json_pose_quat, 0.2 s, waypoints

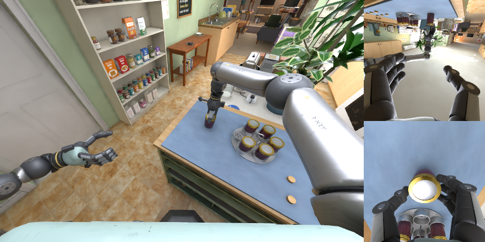R 675 -178 983, -1 -1 -100, 94 -35 0, 62, tips 0 -39 145, 23 33 147, 0 40 147, -23 33 146. L 392 299 1115, 44 -90 -2, 90 44 1, 84, tips 0 51 145, 23 -49 146, 0 -50 146, -23 -50 146. Base. Camera 132 3 1542, 67 1 -74, 1 -100 0
{"right": {"position": [0.675, -0.178, 0.983], "rotation": [0.003, 0.823, 0.569, -0.006], "gripper": 0.062, "thumb": [0.000, -0.039, 0.145], "index": [0.023, 0.033, 0.147], "middle": [0.000, 0.040, 0.147], "ring": [-0.023, 0.033, 0.146]}, "left": {"position": [0.392, 0.299, 1.115], "rotation": [0.596, 0.380, 0.605, -0.367], "gripper": 0.084, "thumb": [0.000, 0.051, 0.145], "index": [0.023, -0.049, 0.146], "middle": [0.000, -0.050, 0.146], "ring": [-0.023, -0.050, 0.146]}, "base": [0.000, 0.000, 0.000]}

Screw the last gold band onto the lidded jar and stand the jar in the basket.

{"right": {"position": [0.675, -0.178, 0.979], "rotation": [0.005, 0.869, 0.495, -0.003], "gripper": 0.046, "thumb": [0.000, -0.011, 0.138], "index": [0.023, 0.019, 0.144], "middle": [0.000, 0.024, 0.145], "ring": [-0.023, 0.018, 0.143]}, "left": {"position": [0.392, 0.298, 1.115], "thumb": [0.000, 0.052, 0.145], "index": [0.023, -0.050, 0.146]}}
